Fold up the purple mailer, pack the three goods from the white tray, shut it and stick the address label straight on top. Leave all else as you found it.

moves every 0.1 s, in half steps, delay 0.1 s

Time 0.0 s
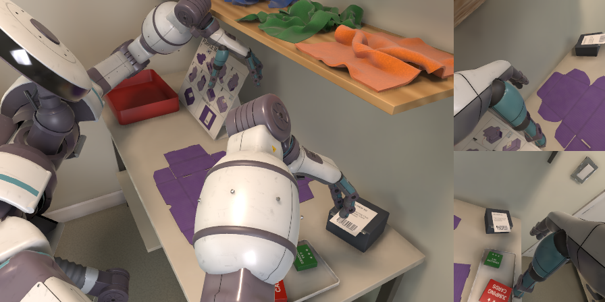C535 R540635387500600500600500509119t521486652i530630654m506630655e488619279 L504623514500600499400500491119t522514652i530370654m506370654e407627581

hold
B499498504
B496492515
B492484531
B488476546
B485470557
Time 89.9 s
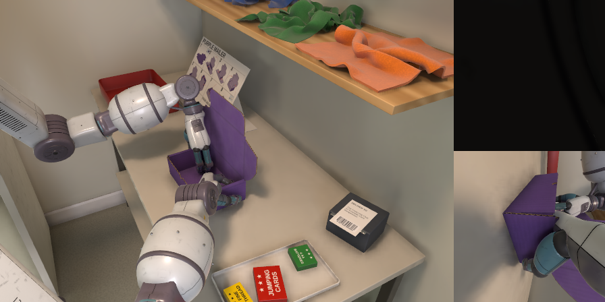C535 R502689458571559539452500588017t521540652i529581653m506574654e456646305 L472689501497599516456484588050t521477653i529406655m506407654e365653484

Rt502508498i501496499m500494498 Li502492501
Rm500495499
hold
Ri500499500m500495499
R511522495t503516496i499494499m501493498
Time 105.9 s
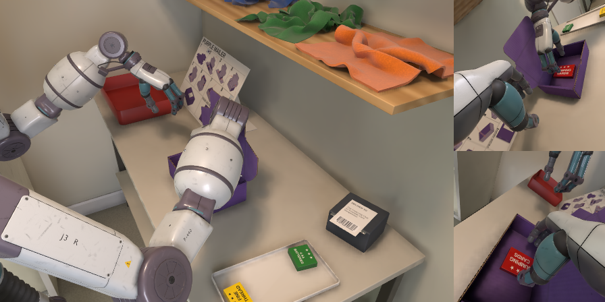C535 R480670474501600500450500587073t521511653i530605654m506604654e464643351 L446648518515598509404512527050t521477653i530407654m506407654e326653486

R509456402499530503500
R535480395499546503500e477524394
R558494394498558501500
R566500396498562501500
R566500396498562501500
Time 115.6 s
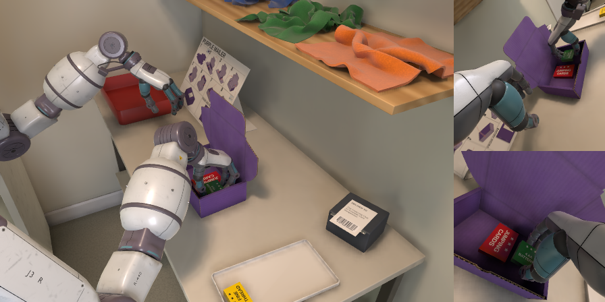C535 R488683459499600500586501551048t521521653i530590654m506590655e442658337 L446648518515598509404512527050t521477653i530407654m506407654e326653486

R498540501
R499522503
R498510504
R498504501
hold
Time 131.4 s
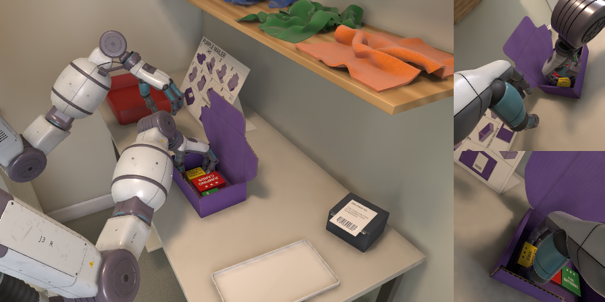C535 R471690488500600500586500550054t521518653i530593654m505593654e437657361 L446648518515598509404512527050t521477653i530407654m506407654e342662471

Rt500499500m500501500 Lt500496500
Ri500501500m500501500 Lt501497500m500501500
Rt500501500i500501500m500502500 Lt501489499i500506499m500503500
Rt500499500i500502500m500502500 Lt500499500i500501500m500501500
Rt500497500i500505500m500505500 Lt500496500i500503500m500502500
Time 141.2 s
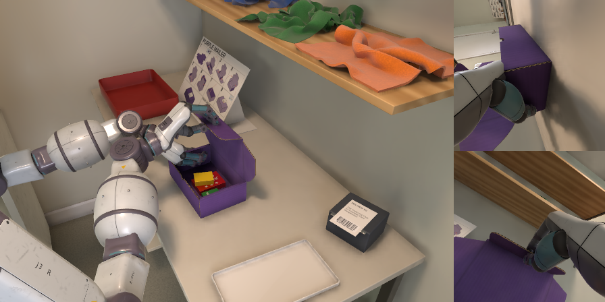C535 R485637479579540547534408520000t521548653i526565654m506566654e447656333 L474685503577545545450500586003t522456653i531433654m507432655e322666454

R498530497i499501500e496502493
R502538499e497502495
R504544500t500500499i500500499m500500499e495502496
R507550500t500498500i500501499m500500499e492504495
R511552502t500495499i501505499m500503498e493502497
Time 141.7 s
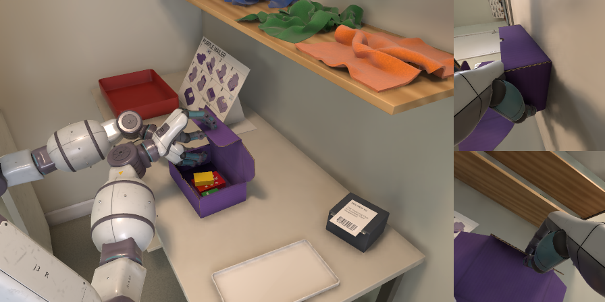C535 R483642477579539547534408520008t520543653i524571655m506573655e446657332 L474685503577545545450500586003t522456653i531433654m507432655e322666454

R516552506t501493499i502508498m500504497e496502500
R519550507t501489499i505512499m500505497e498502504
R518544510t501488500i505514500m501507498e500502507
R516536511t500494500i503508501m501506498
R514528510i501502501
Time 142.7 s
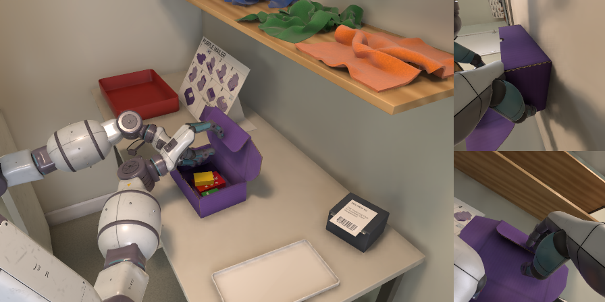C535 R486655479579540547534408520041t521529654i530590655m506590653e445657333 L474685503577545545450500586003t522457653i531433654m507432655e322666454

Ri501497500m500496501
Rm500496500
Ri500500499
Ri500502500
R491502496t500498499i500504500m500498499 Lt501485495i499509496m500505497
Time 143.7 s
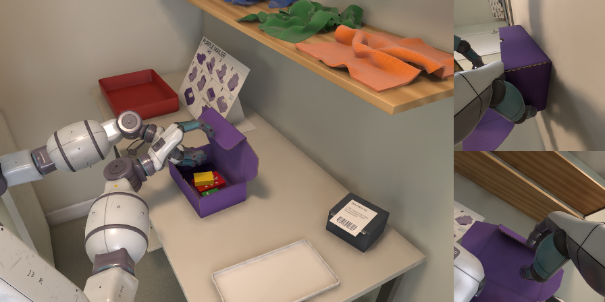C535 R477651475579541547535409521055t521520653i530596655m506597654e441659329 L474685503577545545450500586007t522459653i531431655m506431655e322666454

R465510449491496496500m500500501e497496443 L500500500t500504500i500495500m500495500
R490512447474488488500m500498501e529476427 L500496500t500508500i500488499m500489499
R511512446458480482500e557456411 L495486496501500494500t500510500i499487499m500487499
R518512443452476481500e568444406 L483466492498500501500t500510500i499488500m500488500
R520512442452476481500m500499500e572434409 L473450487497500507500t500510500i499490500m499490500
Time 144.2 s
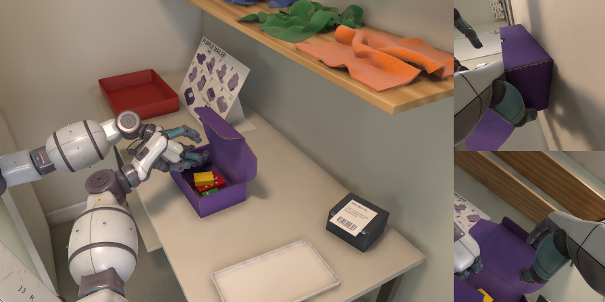C535 R470652462578543545527411537062t521517653i530599655m506600655e444656313 L474683503578543546450500586025t522466653i531420654m506420654e321666453

R524514444449474480500e578424414 L467446485495502510500t500510500i500490500m499490500
R531512452447472480500e583414426 L470446486492500510500t500511500i500489500m500489500
R541510460447472480500e587408440 L471448488493500512500t500510500i500490500m500490500
R547508470449474480500e585406458 L478454495494498509500t500506500
R548506479453476482500 L485464507496496505500t500501500
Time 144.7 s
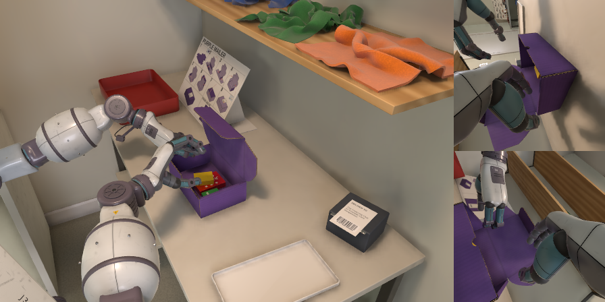C535 R477655449577548542499434575062t521517653i530599655m506599655e464637294 L467670500575550543450500586058t521482653i530403654m506403654e317665455

R546504487457480485500 L492474517498492501500
R544504491461482487500 L492478521500490500500
R542504495465482489500 L492478521500490500500
R542502495467484490500 L491476520500492500500
R539502494467484490500e557420511 L493476519500492500500
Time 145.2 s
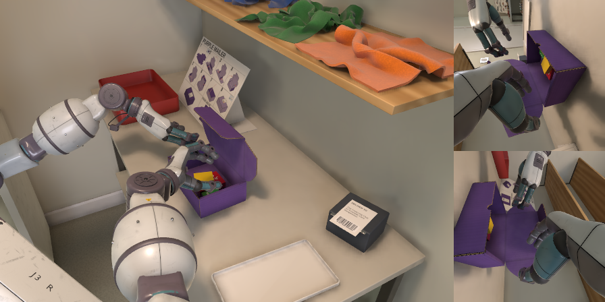C535 R488656445577551538477466591062t521517653i530599655m506599655e480617290 L464662504571552547444500583062t521483653i530401654m506401654e318664457

R538504492467486490500e554420513 L493476519500492500500
R539502494470486491500e548422517 L495482515500492500500
R537504495470486491500 L496492509
R528502496476488492500
R515502498 L500500500
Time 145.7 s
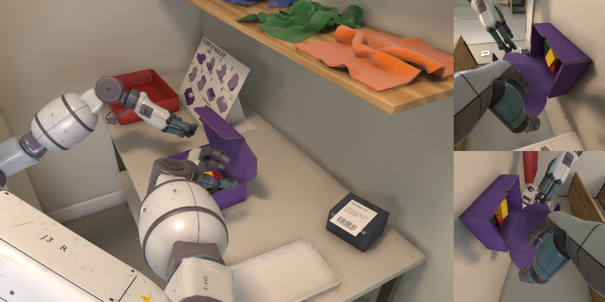C535 R498657443578552535463494593062t521517653i530599655m506599655e492599293 L462657508568552551440500580062t521483653i530401654m506401654e319664457

hold
hold
hold
hold
hold
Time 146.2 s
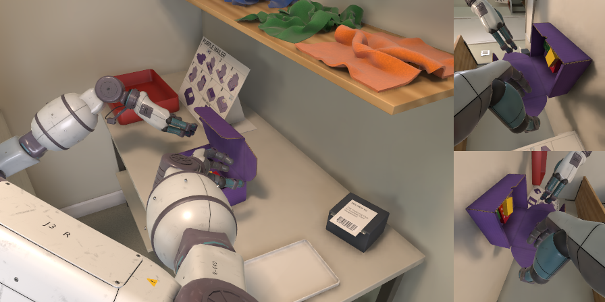C535 R500657443578553534460500592062t521517653i530599655m506599655e495594294 L462657508568552551440500580062t521483653i530401654m506401654e319664457

R497502499
R496502498
hold
hold
R500502500
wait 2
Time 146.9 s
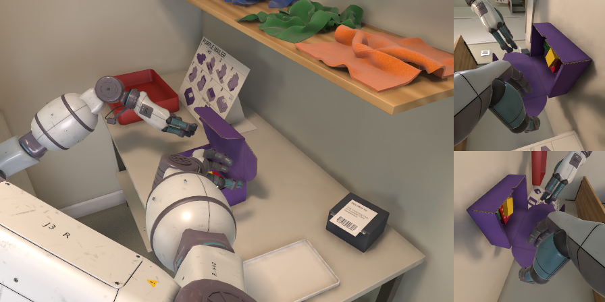C535 R500657443578553534460500592062t521517653i530599655m506599655e494595294 L462657508568552551440500580062t521483653i530401654m506401654e319664457

Re488520493
Re477540486
Re468554483
Re465556482
R500500500500500500500e461558484 L500500500
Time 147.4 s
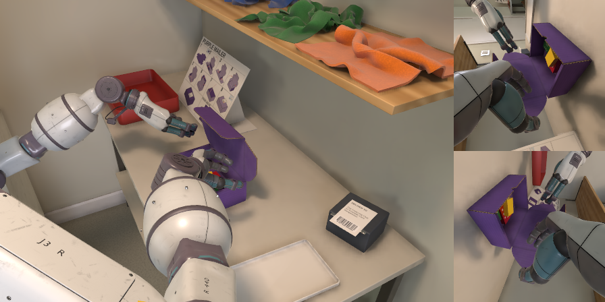C535 R500657443578553534460500592062t521517653i530599655m506599655e491601292 L462657508568552551440500580062t521483653i530401654m506401654e319664457

Re460558485
R500500500e459556488
Re457556489
Re454558491
Re454558494
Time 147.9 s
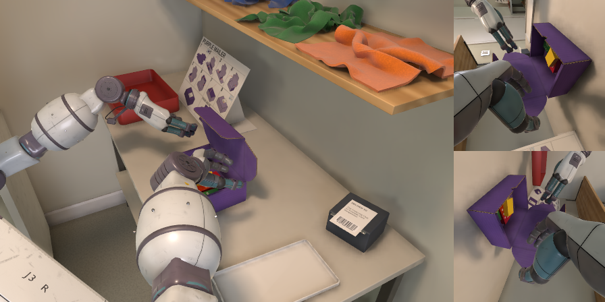C535 R500657443577554534460500592062t521517653i530599655m506599655e481615289 L462657508568552551440500580062t521483653i530401654m506401654e319664457

R502502499e452556495
Re451556498
Re449556502
Re446558504
Re443558508
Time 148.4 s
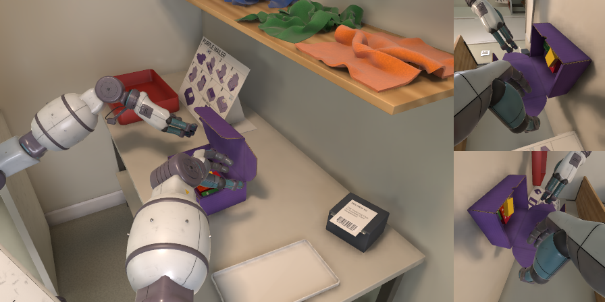C535 R500657443577554534460500592062t521517653i530599655m506599655e470628288 L462657508568553551440500580062t521483653i530401654m506401654e319664457

R499500498e442556509
Re439556513
Re437556516
Re435556520
Re432554524
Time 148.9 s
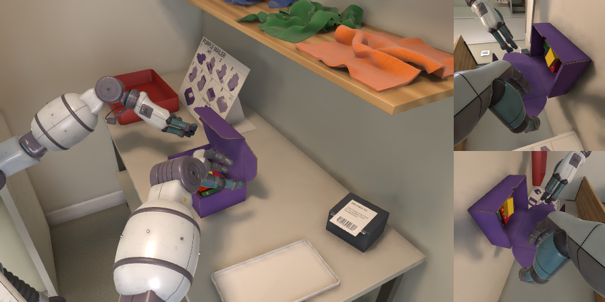C535 R500657443577553534460500592062t521517653i530599655m506599655e456642290 L462657508568552551440500580062t521483653i530401654m506401654e319664457

R500500500e428554529
Re426552533
Re425550536
R500500500e429544538
Re452530526
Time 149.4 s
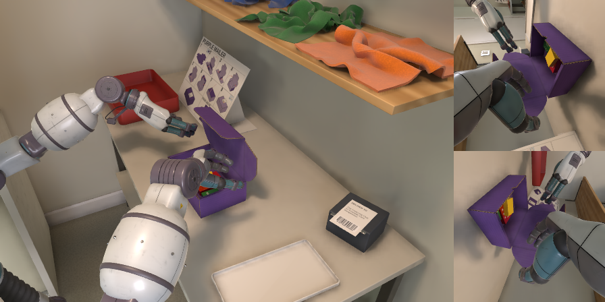C535 R500657443577553534460500591062t521517653i530599655m506599655e439654297 L462657508568552551440500580062t521483653i530401654m506401654e319664457

R500502500
hold
hold
hold
hold
R525500513500496500500 L525500513e529502512
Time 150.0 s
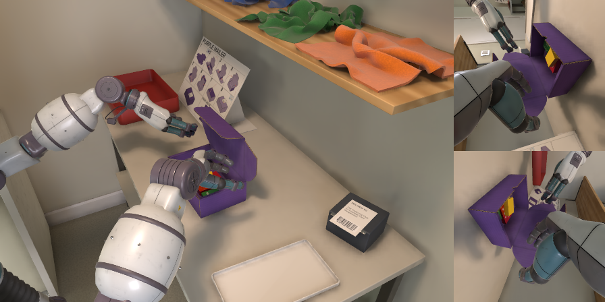C535 R500657443578553534460500592062t521517653i530599655m506599655e433658301 L462657508568552551440500580062t521483653i530401654m506401654e319664457

R549500525500490500500 L548500526500504500500e549500533
R557500526500478500500 L551502532499520503500e542486566
R541504516500466500500 L533504526499536503500e519472590
R529498505500460500500 L520500523500546500500e513462603
R523498502500460500500 L515498524500552500500e523458604
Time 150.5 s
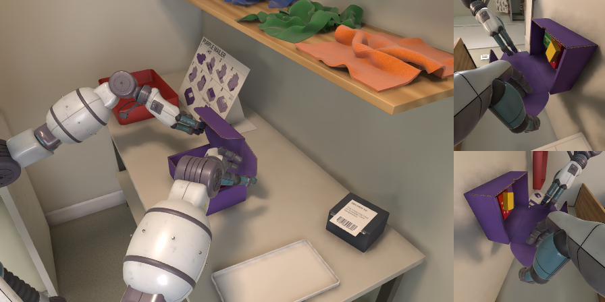C535 R508657448573553544448500586062t521517653i530599655m506599655e448650299 L471657512573553543450499586062t521483653i530401654m506401654e326662468

R522496500500460500500 L514494526500554500500e537456600
R522500500499462503500 L514496526498554501500e548456590
R522502498499460503500 L512502523498552501500
R522500498501458502500e543464511 L510498522498550501500
R525496498500452500500e531480530 L507496519500546500500
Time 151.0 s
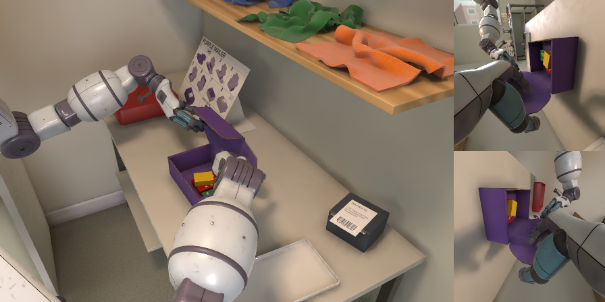C535 R512658448555553564423501564062t521517653i530599655m506599655e470630292 L475657516585553507492499600062t521483653i530401654m506401654e335652491

R521498503501448502500e530492550 L509498513500542500500
R511496521501452502500 L517500494498534501500
R499500536499460503500 L527502478499524503500
R494498532500476500500 L521500477501514502500
R497496514499490498500 L508498490
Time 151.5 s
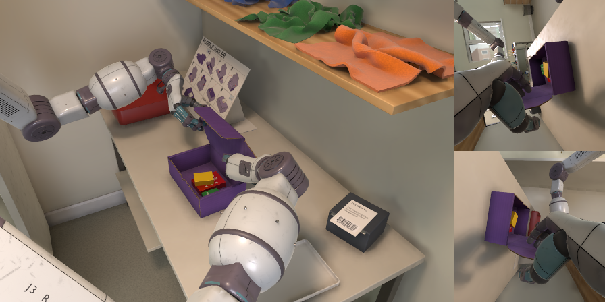C535 R515658452525553581405500530062t521517653i530599655m506599655e477628304 L479657515583553480524500597062t521483653i530401654m506401654e349645501

hold
hold
hold
hold
hold
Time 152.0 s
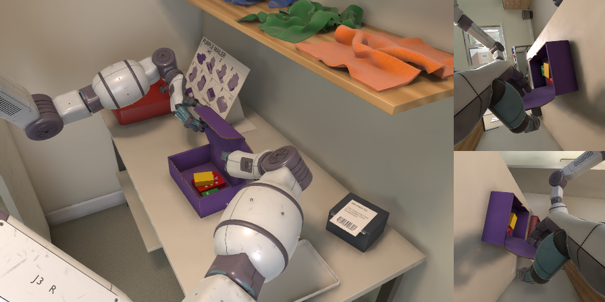C535 R514657454522553582403500526062t521517653i530599655m506599655e478628307 L480657514582553478526499596062t521483653i530401654m506401654e350644501

L501498502
L501498502
hold
hold
hold
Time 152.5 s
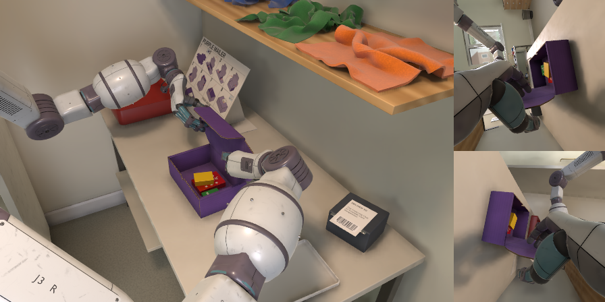C535 R514657454522553582403500526062t521517653i530599655m506599655e478628307 L480657514582553478526499596062t521483653i530401654m506401654e350644501

R502500499
R496500500500508500500t500504500i500497500m500496500 L498500494500492500500t500496500i500503500m500503500
R484502505500524500500t500505500i500495500m500495500 L496502486500476500500t500494500i500505500m500505500
R471502507500538500500t500505500i500495500m500495500 L492502477500462500500
R467498507500546500500t500504500i500495500m500495500 L491500470500454500500t500496500i500504500m500505500
R467496507502548499500t500504500i500495500m500495500 L491498468499454498500t500497500i500504500m500505500
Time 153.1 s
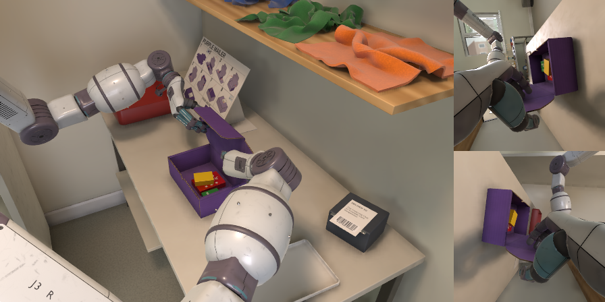C535 R513658455533554577408500539053t521521653i530595655m506595655e476629302 L480657513584554490513500599053t522478653i530405654m506405654e344648497

R470498509503546501500t500499500i500495500m499500500 L494500468499454498500t500502500
R469498515503542501500i500495500m500501500 L498502468501456497500i500504500m500505500
R467498519502542499500t500501500i500495500m500502500e430574524 L502502466501456497500m500504500e469538425
R466500522502542499500t500502500i500495500e394606549 L503502465500456500500t499499500i500504500m500504500e479538419
R467502523500546500500t500502500i500495500e373618569 L504502462500456500500m500504500e488540410
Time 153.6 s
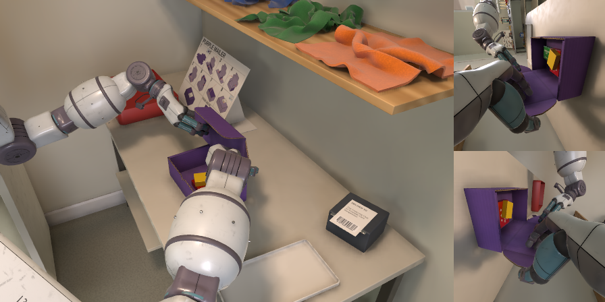C535 R507657456560553559429501571054t522515653i530587655m506593655e467636299 L478657507582553522474500597053t522484653i530410654m506412654e332657482

R471500526500548500500t500502500i500495500e367608585 L506500461501454497500i500503500m500504500e499540398
R471500526500544500500i500495500 L509504461501458497500i500503500m500504500
R472500523502532499500i500495500 L509500461502470499500i500503500m500504500
R479500518501520497500i500495500 L507500470500482500500i500503500m500504500
R483500514i500495500 L505500478500492500500i500503500m500504500
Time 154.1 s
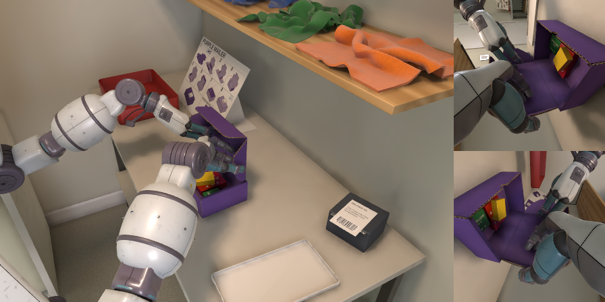C535 R500657461576554536457499590050t521515653i530579655m506593655e440658316 L479657499570553548443500582047t521484653i530415654m506418654e332665460

Ri500495500 Li500503500m500504500
Ri500495500 Li500503500m500504500
R499500498i500495500 L497500499i500503500m500504500
R500500496i500494500 L497500502i500503500m500504500
R501498494i500494500 L496500505i500503500m500504500
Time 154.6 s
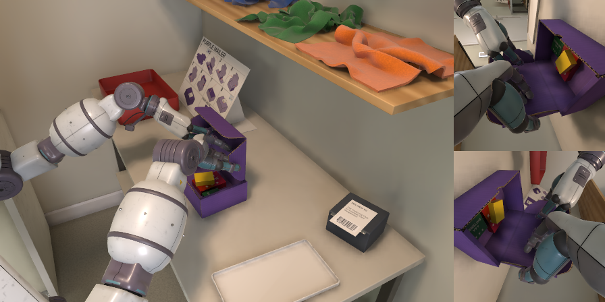C535 R498657462578553533461500592046t521516653i530571655m506593655e435661320 L479657497568553551440500580041t521484653i530420654m506424654e332666456

R503498493t500504500i500498500 L496500505i500503500m500504500
R503500493t501515499i499494497m500496499 L494500506i500503500m500505500
R503502493t502526496i499488494m500492498 L494500506i500503500m500505500
R503500493t502532493i499484492m500490497 L496500505i500503500m500505500
Rt502524494 L498500504i500503500m500504500
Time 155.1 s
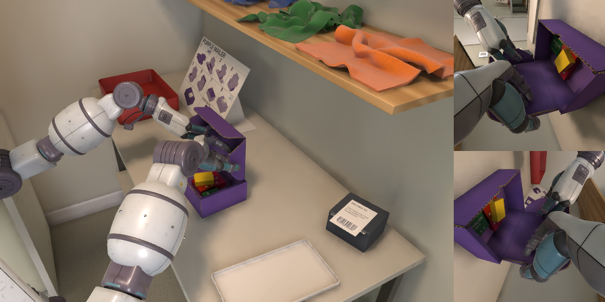C535 R499657461578553533461500592027t522527652i529561652m506589654e435660318 L478657498568553551440500580035t521483653i530425654m506432654e331666457

R501500497t501519495i500489497m500491499 Li500503500
Ri500487496 L498500501i500504500
Rt502519495i501485495m500493500
Rt503523493m500494499 Li500504500
Rt503526492m500494499 Li500504500
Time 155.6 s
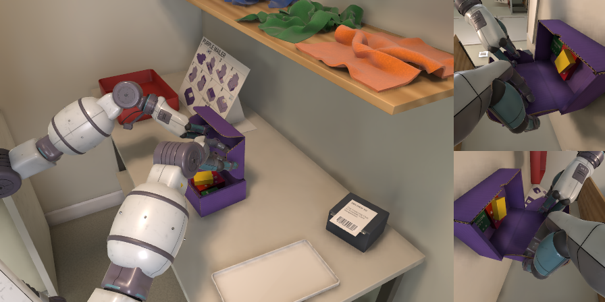C535 R499657460578553533461500592007t521537652i528554651m506576652e436660317 L477657499568553551440500580030t521483653i530430654m506435654e330666458

Rt503527491m500495499 Li500504500
Rt503527491i500486493m500496500 Lt500492500i500499500
Lt501481498i500505497m500504498
Lt502471495i500512494m500507496
Lt503467492i499516493m501509495
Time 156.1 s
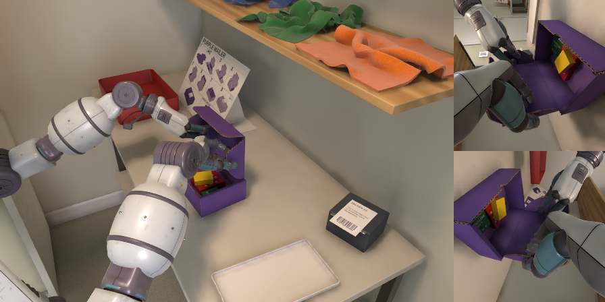C535 R499657460578553533461500592003t522538652i529555652m506569651e436660317 L477657499568553551440500580022t521477653i530434653m506436654e330666458

Lm501506497
L502500499t501480494i500512496m501507499
L500500500t501480494i500513495m500506499
R494504502501500497500 L490504504502500496500t502478493i498514495
R487510499505500492500 L483510504505500492500t501475492i494511496
